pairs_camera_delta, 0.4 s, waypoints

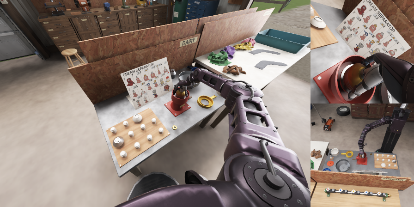R 185 -80 749, 7 68 73, -74 -45 50, 81, tips 13 -8 104, 20 85 106, 5 90 105, -8 34 51, -18 33 47. Base. Head -18 50. Camera 679, 0 -64 -77

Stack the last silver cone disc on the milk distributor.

position x=+0 y=+0 z=+0 grip=-2 thumb thumb_x=+0 thumb_y=+1 thumb_z=+0 index index_x=+0 index_y=+0 index_z=+0 middle middle_x=+0 middle_y=-3 middle_z=+0 ring ring_x=+0 ring_y=+1 ring_z=+3 little little_x=+0 little_y=+0 little_z=+3
